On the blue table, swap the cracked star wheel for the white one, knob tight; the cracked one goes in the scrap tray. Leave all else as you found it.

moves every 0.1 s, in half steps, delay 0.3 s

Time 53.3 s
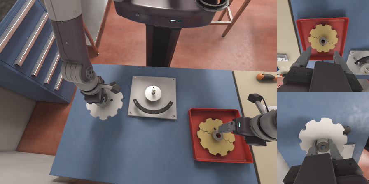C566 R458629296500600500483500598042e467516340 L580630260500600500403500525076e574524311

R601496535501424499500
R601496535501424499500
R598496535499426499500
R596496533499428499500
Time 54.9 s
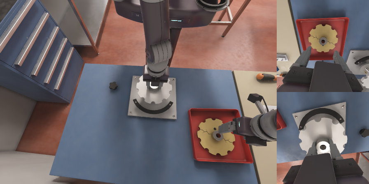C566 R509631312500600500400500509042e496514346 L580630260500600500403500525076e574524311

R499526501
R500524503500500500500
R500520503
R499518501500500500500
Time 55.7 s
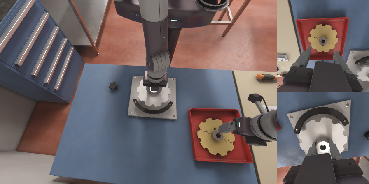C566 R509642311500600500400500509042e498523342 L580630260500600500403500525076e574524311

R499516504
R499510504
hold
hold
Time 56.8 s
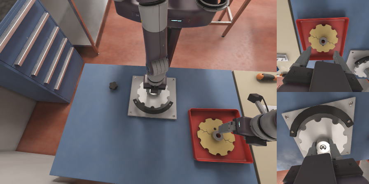C566 R509647311500600500400500509042e498527341 L580630260500600500403500525076e574524311

hold
R497498503
R497488503
R497476503
R493450504500496500500
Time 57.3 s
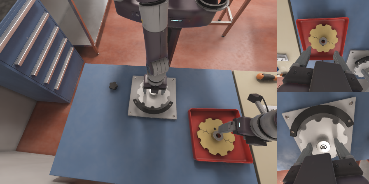C566 R509647311500600500400500509076e498527341 L580630260500600500403500525076e574524311

R486428506500488500500
R463436512500462500500
R434462519500434500500
R415486523500420500500
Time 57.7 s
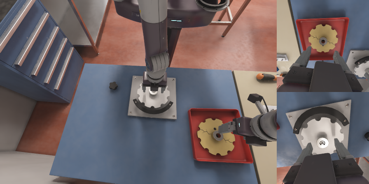C566 R508639311500600500400500506076e497522342 L580630260500600500403500525076e574524311

R410500523501414501500
R410504523500412503500
R411504525500414503500
R413504526500414503500
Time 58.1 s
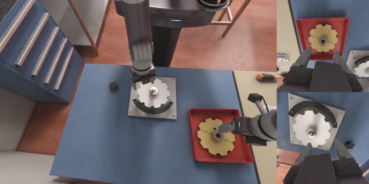C566 R494633315501600500409501458076e489513346 L580630261500600500403500525076e574524311

R413506526501412501500
R410506523500412500500
R410510523499414501500
R421528523500424503500
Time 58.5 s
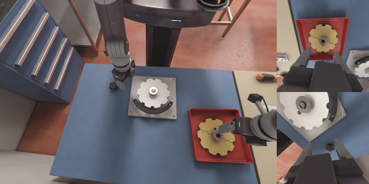C566 R473634321501600500462501407076e473511347 L580630261500600500403500525076e574524311

R435548520500438503500
R459550513499460501500
R483540506499484501500
R494522503500496503500
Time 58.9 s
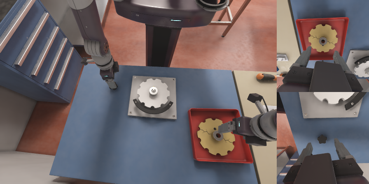C566 R458638325501600501513500401076e463513347 L580630261500600500403500525076e574524311

hold
hold
hold
R500516503499480499500
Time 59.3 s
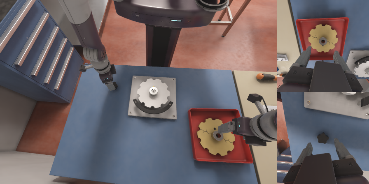C566 R454646326500600501526501403076e458521344 L580630260500600500403500525076e574524311

R500534503499462499500
R500550503500458500500
R500556503499464501500
R499548501499480501500
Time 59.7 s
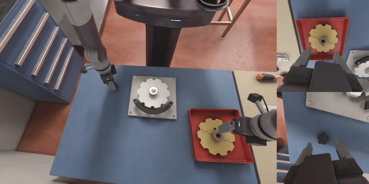C566 R454650327500600500539500408076e458524342 L580630261500600500403500525076e574524311

R500530503500494500460
R500514503499500499460
R500502503497500500460
R500498503499500501460
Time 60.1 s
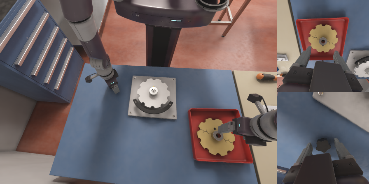C566 R454659326500600501555501416076e457532340 L580630260500600500403500525076e574524311

R499496501500500500490
R499484501500500500490
R499468501500500500490
R500444503500492500500
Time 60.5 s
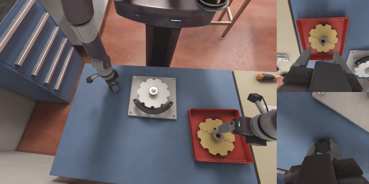C566 R454660327500600500555500416045e457534339 L580630261500600500403500525076e574524311

R503420503500482500500
R508408500500474500500
R523410497501468499500
R547426490503460500500
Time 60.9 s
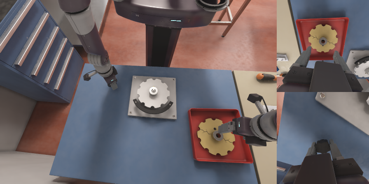C566 R454651327500600499558500419045e458528341 L580630260500600500403500525076e574524311

R572446484503454500500
R588470480501454499500
R595490478500456497500
R597498478500456497500
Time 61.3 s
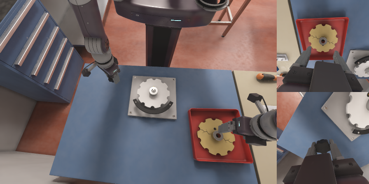C566 R464633324499600500581501441045e467510348 L580630261500600500403500525076e574524311

R599498477499456499500
R597498478499456499500
R596498479500456497500
R593498479500458497500
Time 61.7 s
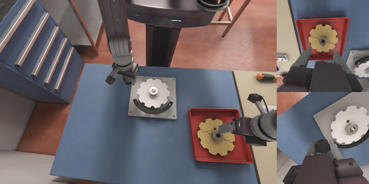C566 R482631319499600500594501467045e478510347 L580630260500600500403500525076e574524311

R588500480500462497500
R561506487500472497500
R532512496499484499500
R513508498499494499500
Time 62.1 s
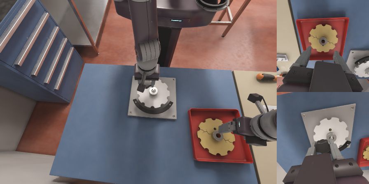C566 R502631313499600500600501498045e491513347 L580630260500600500403500525076e574524311

hold
hold
hold
R500510503
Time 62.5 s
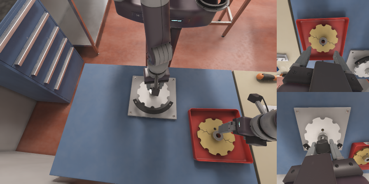C566 R509633312500600500600500509045e497516346 L580630260500600500403500525076e574524311

R499520501
R497522503
R497520503
R499516501
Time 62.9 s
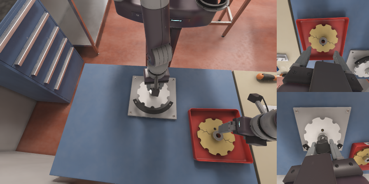C566 R509636312500600500600500509045e497518345 L580630261500600500403500525076e574524311

R499512501499502499500
R500506503499522499500
R501500501500548500500
R501500501500574500500
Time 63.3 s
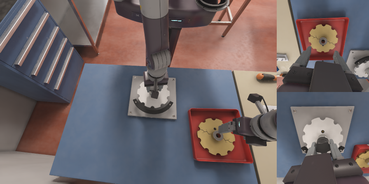C566 R509640312500600500600500509045e498520343 L580630260500600500403500525076e574524311

R499500501500594500500
R499500501500602500500
R499500501500604500500
R499500501500604500500
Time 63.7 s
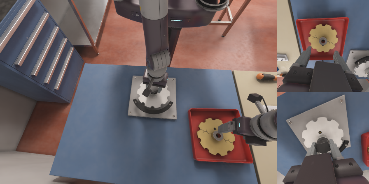C566 R509640312500600500590500457045e498521343 L580630261500600500403500525076e574524311

R499500501500604500500
R499500501500604500500
R499500501500604500500
R499500504499602499500
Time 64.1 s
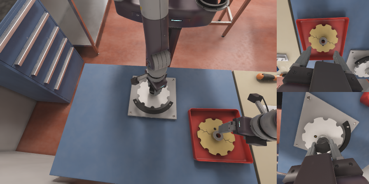C566 R509640312500600500542500409045e498521343 L580630261500600500403500525076e574524311

R499500504499604499500
R499500504499604499500
R499500504499602499500
R499500504499602499500
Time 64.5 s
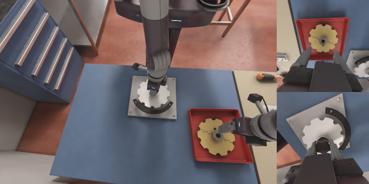C566 R509640311500600500455500411045e498521343 L580630260500600500403500525076e574524311

R499500504500604497500
R499500504500604497500
R500500506500602500500
R500500506499602499500
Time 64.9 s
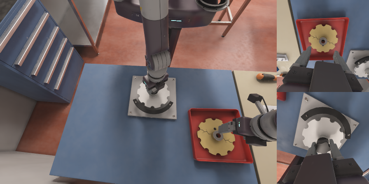C566 R509640311500600500409500460045e498521343 L580630260500600500403500525076e574524311

R500500506500604497500
R500500506500604497500
R501500504499604499500
R501500504499604499500
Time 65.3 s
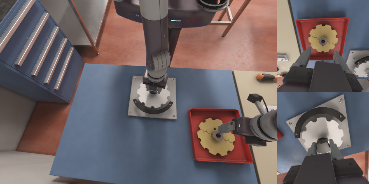C566 R509640311500600500411500546045e498521343 L580630260500600500403500525076e574524311

R501500504499604499500
R501500504499602499500
R501500504499602499500
R503500503499604499500
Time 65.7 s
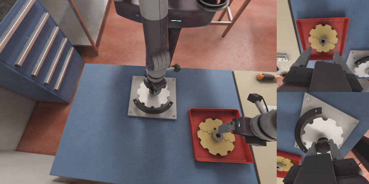C566 R509640311499600500461500592045e498521343 L580630260500600500403500525076e574524311

R503500503499604499500
R503500503499602499500
R503500503499596499500
R501494501499560499500
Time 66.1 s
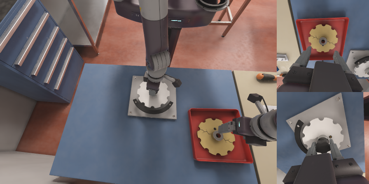C566 R509640312500600500538500592045e498521343 L580630260500600500403500525076e574524311

R501490501499520499500
R501488501
hold
hold
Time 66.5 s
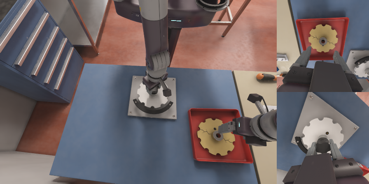C566 R509640312500600501581500558045e497521343 L580630260500600500403500525076e574524311

R499498504500500500500
hold
hold
hold
R499498501
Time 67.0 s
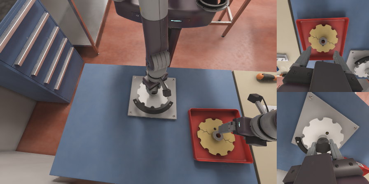C566 R509640312500600501582500558045e497521343 L580630261500600500403500525076e574524312

hold
hold
hold
R500494503499454499515
R501490501499408499513
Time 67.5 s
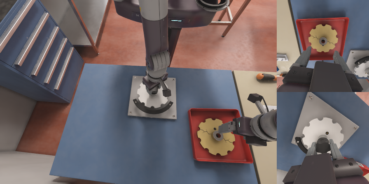C566 R509640312500600501582500558045e497521343 L580630261500600500403500525076e574524311

R500492503500392500500
R500498503500392500500
R499500501500392500500
R499500501500392500500
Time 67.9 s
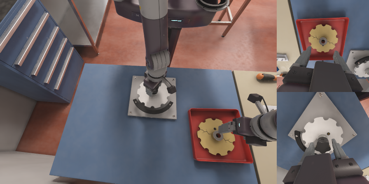C566 R509639312500600500549500587058e497520344 L580630260500600500403500525076e574524311

R499498501500390500500
R497498503499390499500
R497498503499392499500
R499500501500392500500
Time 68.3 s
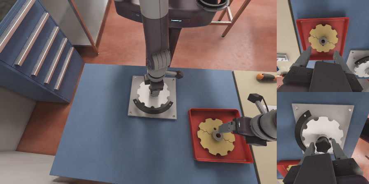C566 R509639312500600500468500595058e497521344 L580630260500600500403500525076e574524311

R500500503499392501500
R500498503499392501500
R499498501500392500500
R499500501500392500500
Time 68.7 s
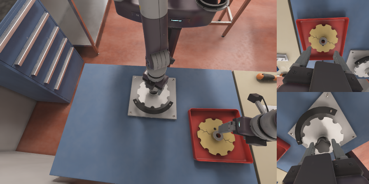C566 R509639312500600500413500549058e497521344 L580630261500600500403500525076e574524311

R497500503500392500500
R497498503500392500500
R499498501500392500500
R500500503499392501500
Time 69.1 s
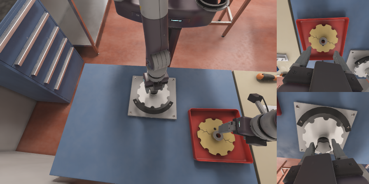C566 R509640312500600500405500468058e497521344 L580630260500600500403500525076e574524311

R500500503499392501500
R497498503500392500500
R497498503500392500500
R499500501500392500500
